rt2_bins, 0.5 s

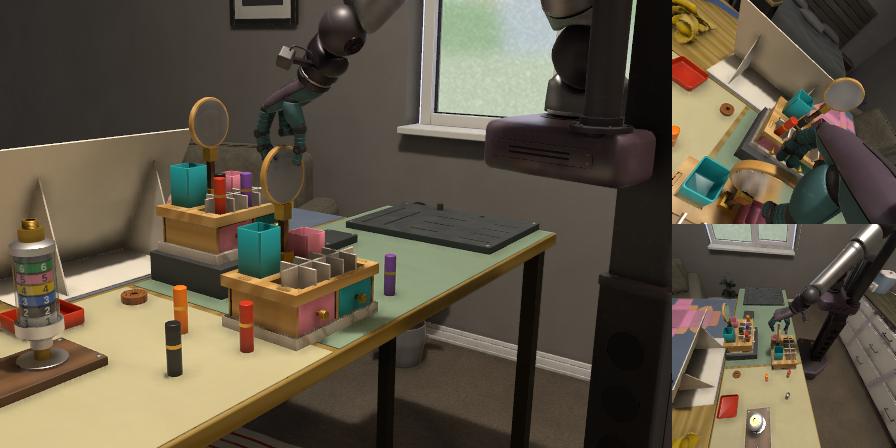R 377 403 267, 4 -2 -100, 98 18 4, 48, tips 15 15 125, 24 78 126, 6 78 126, -10 41 64, -21 39 58. Base. Camera -610 1138 452, 73 -64 -24, -65 -76 1

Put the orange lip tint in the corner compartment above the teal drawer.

0 132 149 153 130 128 130 128 128 128 128 128 128 128 128 128 128 128 128 128 128 128 130 128 128 128
